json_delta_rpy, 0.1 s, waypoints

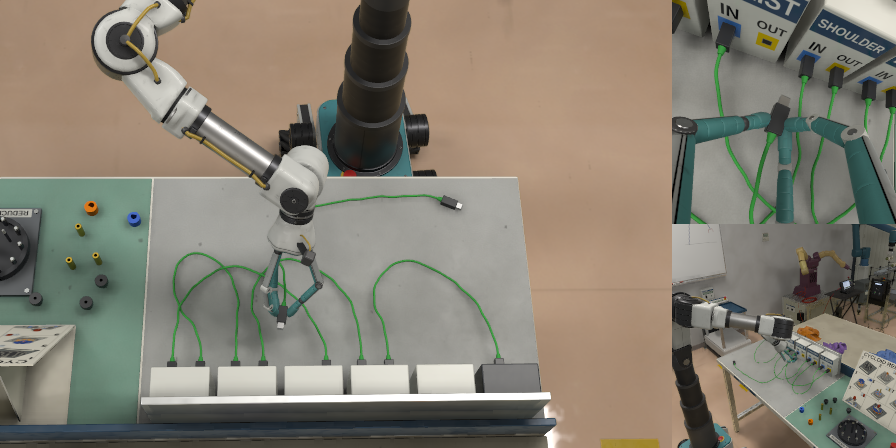R 595 -271 84, 54 -21 -82, -32 -95 3, 7, tips 0 -21 197, 4 2 200, -2 2 198. Base. Camera 1171 -298 1753, -40 8 -91, 11 99 4

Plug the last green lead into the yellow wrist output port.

{"arm": {"position": {"x": 61.9, "y": 23.2, "z": -24.3}, "rotation": {"roll": -0.4, "pitch": -0.5, "yaw": 6.9}, "grip": 0.37, "thumb": {"thumb_x": 0.0, "thumb_y": 36.7, "thumb_z": -14.9}, "index": {"index_x": -48.9, "index_y": -27.0, "index_z": -34.9}, "middle": {"middle_x": 44.8, "middle_y": -27.0, "middle_z": -32.9}}, "base": {"forward": 0.0, "left": 0.6, "turn_left": 0.0}}
